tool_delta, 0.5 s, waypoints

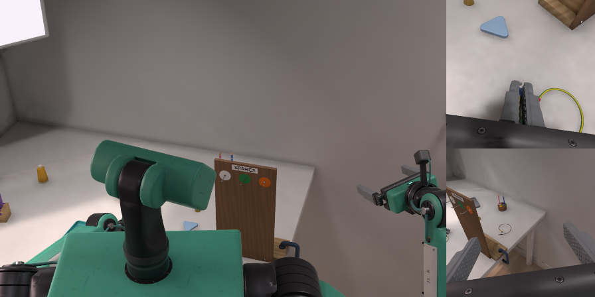R 355 843 1119, -33 32 88, 90 -15 40, 110. L -207 1253 1357, 71 64 31, 41 0 -91, 5. Base. Camera 2008, -1 56 83, 100 2 0

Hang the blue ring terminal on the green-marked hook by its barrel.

R500500500500500500500 L644603462513555537495 B500500500
